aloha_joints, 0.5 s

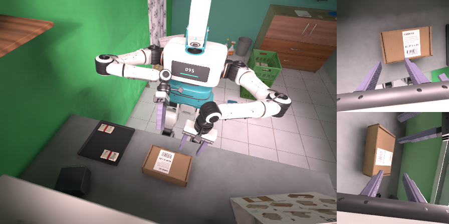R joints 104 33 -98 142 -139 89 17, 450 -58 201, 80 19 -56, 57 1 82, 60. L joints 101 33 -88 92 -80 87 61, 506 106 173, 9 -16 -98, 2 -99 16, 70. Torso joints 308. Base. Camera 906 124 878, -63 -20 -75, -32 95 2
[1.760, 0.580, -1.536, 1.610, -1.404, 1.515, 1.065, 0.55, 1.807, 0.576, -1.714, 2.481, -2.425, 1.547, 0.302, 0.47, 0.308, 0.000, 0.000, 0.000]

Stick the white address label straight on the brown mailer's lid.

[1.796, 0.652, -1.518, 1.632, -1.387, 1.570, 1.021, 0.55, 1.809, 0.580, -1.712, 2.481, -2.422, 1.546, 0.299, 0.47, 0.308, 0.000, 0.000, 0.000]
